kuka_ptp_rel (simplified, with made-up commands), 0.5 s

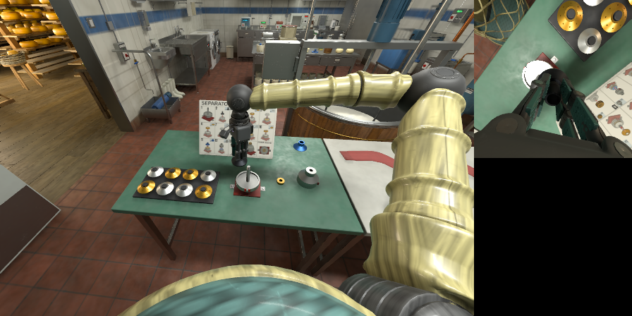R joints 115 50 70 119 104 82 -31, 634 -179 196, 0 0 -100, 99 11 0, 21. Torso joints 598. Head -16 42. Camera 130 -24 653, 71 -20 -68, -28 -96 0

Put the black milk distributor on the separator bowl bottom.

PTP_REL {A1 2.06, A2 4.39, A3 -1.17, A4 4.65, A5 -0.25, A6 0.56, A7 7.09}
GRIP(12.4)
